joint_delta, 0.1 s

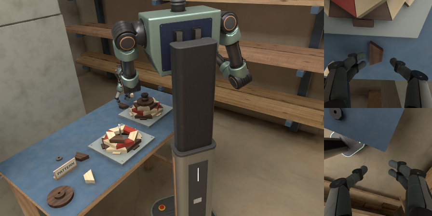R joints -8 21 123 23 -112 43, 362 -300 182, 0 0 -100, 86 -51 0, 48, tips 0 -33 146, 12 32 147, -12 32 147. L joints 21 -4 68 -10 -81 -53, 565 226 66, 14 10 -99, -57 82 0, 54, tips 0 36 146, 12 -35 147, -12 -35 147. Torso joints 931. Base. Camera -1003 415 883, 83 -25 -50, -32 -95 -6

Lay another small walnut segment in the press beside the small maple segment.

R499500501500500500501t500501500i500500500m500500500 L511501482504512479501t500501500i500500500m500500500 B500500500
